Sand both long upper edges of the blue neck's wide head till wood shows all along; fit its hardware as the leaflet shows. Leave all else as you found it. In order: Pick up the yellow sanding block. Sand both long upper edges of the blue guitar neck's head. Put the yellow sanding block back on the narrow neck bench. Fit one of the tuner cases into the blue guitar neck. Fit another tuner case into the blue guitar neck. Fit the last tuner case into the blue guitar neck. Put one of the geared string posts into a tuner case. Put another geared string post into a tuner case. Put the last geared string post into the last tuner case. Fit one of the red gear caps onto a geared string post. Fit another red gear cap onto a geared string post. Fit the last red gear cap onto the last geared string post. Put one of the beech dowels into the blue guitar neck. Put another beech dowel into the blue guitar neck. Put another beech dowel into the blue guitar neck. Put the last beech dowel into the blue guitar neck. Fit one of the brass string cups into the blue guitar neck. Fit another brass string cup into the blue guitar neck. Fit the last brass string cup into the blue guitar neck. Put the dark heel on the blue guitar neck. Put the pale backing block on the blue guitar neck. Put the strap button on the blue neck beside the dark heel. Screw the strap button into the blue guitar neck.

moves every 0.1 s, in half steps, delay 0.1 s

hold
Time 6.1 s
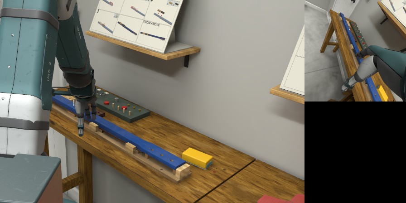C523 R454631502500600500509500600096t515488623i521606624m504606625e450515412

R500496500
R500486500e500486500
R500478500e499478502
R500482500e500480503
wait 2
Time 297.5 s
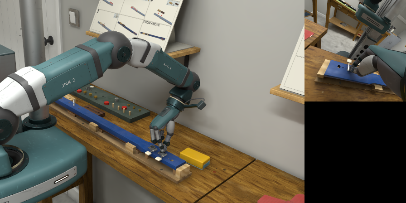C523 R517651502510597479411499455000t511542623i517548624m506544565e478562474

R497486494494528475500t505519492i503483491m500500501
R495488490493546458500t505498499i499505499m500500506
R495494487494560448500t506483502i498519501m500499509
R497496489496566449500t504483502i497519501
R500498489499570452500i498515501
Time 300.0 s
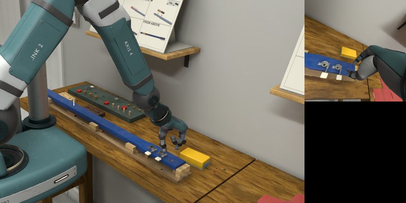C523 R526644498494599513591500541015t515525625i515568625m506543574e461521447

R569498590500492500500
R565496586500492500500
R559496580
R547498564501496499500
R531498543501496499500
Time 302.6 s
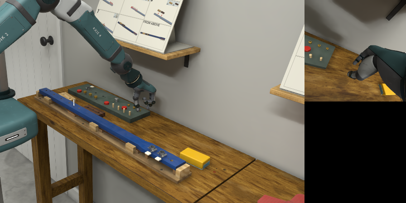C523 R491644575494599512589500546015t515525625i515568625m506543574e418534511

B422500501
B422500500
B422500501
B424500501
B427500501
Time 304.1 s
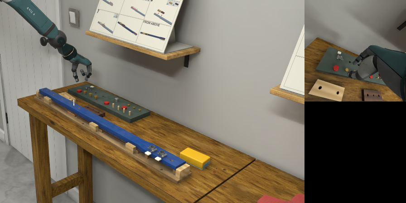C523 R424644641494599512588500547015t515525625i515568625m506543574e350534578

B483500500
B490500500
hold
hold
hold
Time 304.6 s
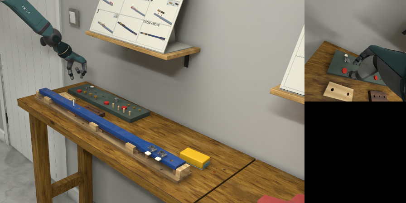C523 R420644646494599512588500547015t515525625i515568625m506543574e347534581

R514510508500500500500
R533524518
R554540530500502500500
R563548536
R549542533
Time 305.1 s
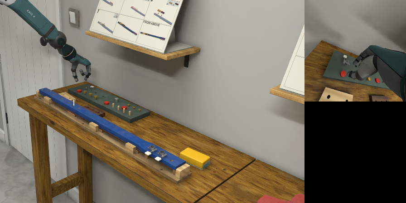C523 R427649650493599512589500546015t515525625i515568625m506543574e354544586

R526530525
R509514514
R501506504
hold
R499500499500500500500
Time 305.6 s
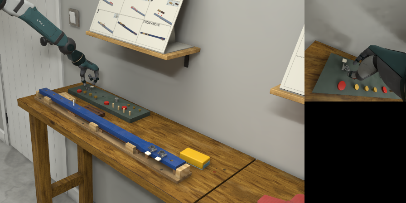C523 R433655654494599512589500546015t515525625i515568625m506543574e356551588

hold
R499500501
R496502510500498500500
R490506519500496500500
R489516517
R495522509500498500500
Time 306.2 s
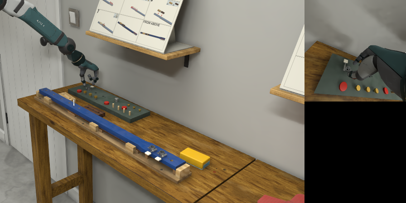C523 R431656657493599512588500547015t515525625i515568625m506543574e356552589

R500524503
R500520500
R499512501
R499504499
hold
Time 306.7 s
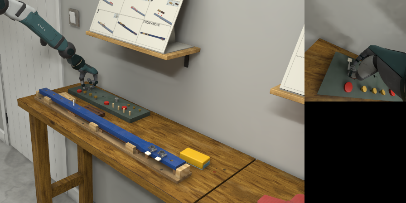C523 R431661658493599512588500548015t515525625i515568625m506543574e357555590

Rt501507500i500496500
hold
Rt500506500i500496500
Rt500506500i500495500
Rt500505500
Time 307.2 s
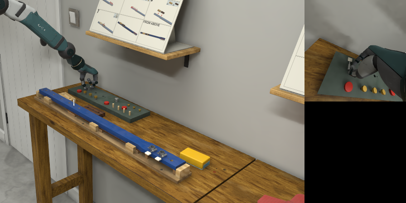C523 R431661657493599512588500548007t515532625i515564625m506543574e357555590

Rt500500499
Rt500507497i501494498m500500499
Rt501514495i502487496m500500497
Rt502520493i503483493
Rm500500497
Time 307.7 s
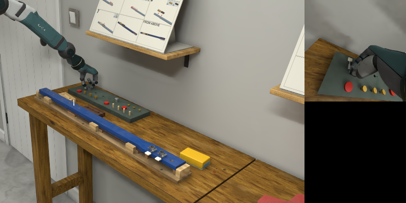C523 R431661657493599512588500548004t515534624i516562625m506544573e357555590

Rm500500497
Rm500500497
Rm500500497
hold
Rm500500497
R499500501
R497500503m500500497
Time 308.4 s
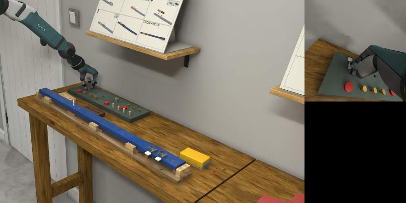C523 R431661657493599512588500548003t515534624i516562625m506544566e357555590

hold
Ri502484495m500501497
hold
hold
R500484500
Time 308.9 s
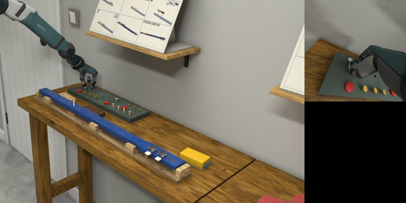C523 R431661658493599512588500548004t515534624i515562625m506545563e357555590

R500468500
R500460500
R500466500
R500480500
R500492500
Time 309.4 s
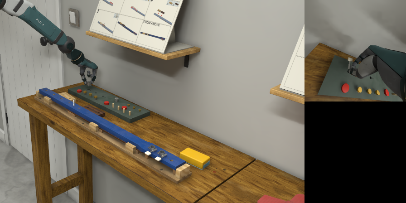C523 R431653658493599512588500548003t515535624i515562625m506545563e355550589

hold
hold
R490496487
R478490471
R461484448500502500500
R448482430500504500500
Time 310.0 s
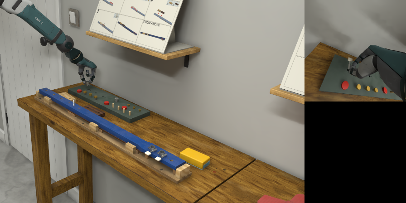C523 R427652652494599512588500547003t515535624i515562625m506545563e353544586

R439478419500506500500
R438474418
R436472416499506501500t502517494i503482493
R436474416499506501500
R436482413499506501500
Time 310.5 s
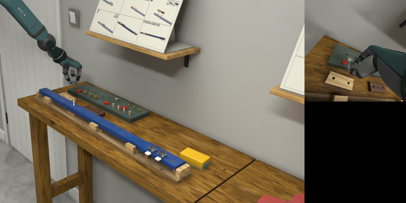C523 R413646634494599513590499543003t515534624i515562625m506545563e343527575

R436490413499506501500
R438492418499506501500
R445488425499506501500
R456488441499506501500
R471492461
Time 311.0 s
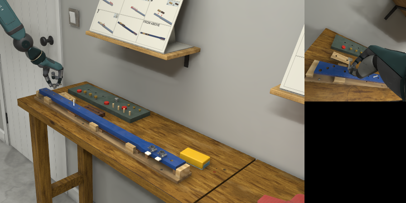C523 R397643614495599513592499538003t515534624i515562625m506545563e334517566

R485496480499502501500
hold
hold
hold
B501500500
B505500500
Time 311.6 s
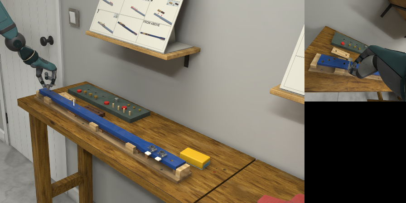C523 R395642610495599513593500537003t515534624i515562625m506545563e332516564

B512500500
B519500500
B526500500
B532500500
B538500500
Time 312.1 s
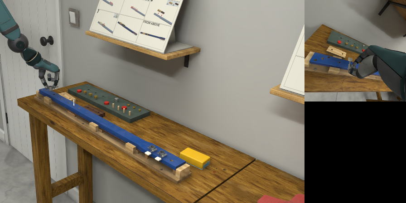C523 R402642603495599513593500537003t515534624i515562625m506545563e340516557

B544500500
B550500500
B555500500
B559500500
B564500500
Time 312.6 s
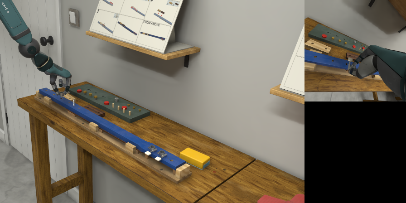C523 R420642584495599513593500537003t515534624i515562625m506545563e358516539

B567500501
B571500501
B573500500
B576500500
B577500500
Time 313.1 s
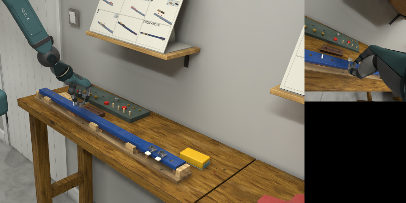C523 R443642562495599513593500537003t515534624i515562625m506545563e384516513

B578500500
B578500500
B577500500
B577500500
B575500500
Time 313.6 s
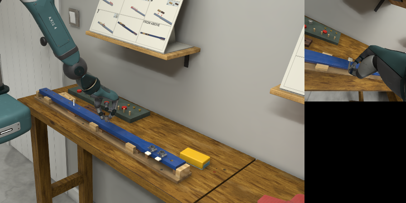C523 R474642531495599513593500537003t515534624i515562625m506545563e412516485

B573500500
B571500500
B568500500
B564500501
B559500500
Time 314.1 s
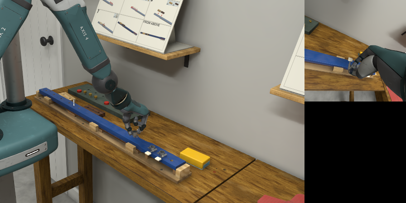C523 R498642508495599513593500537003t515534624i515562625m506545563e438516460

B555500500
B550500500
B545500500
B538500500
B532500500
